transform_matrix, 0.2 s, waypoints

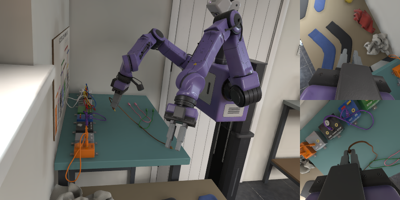R 561 -23 957, 24 -12 -96, -50 -87 -1, 10. L 466 446 992, 34 42 -84, 77 -64 -1, 20. Base. Camera 777 1058 1349, -32 -90 -31, -95 30 11
right matrix: 0.833 -0.499 0.240 0.561 -0.483 -0.867 -0.124 -0.023 0.270 -0.013 -0.963 0.957; gripper: 0.010
left matrix: 0.539 0.769 0.343 0.466 0.643 -0.639 0.421 0.446 0.543 -0.006 -0.840 0.992; gripper: 0.020
base: 0.000 0.000 0.000

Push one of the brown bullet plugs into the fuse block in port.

right matrix: 0.814 -0.253 0.523 0.615 -0.217 -0.967 -0.130 -0.085 0.539 -0.007 -0.842 0.957; gripper: 0.000
left matrix: 0.542 0.765 0.347 0.466 0.638 -0.644 0.422 0.445 0.547 -0.008 -0.837 0.993
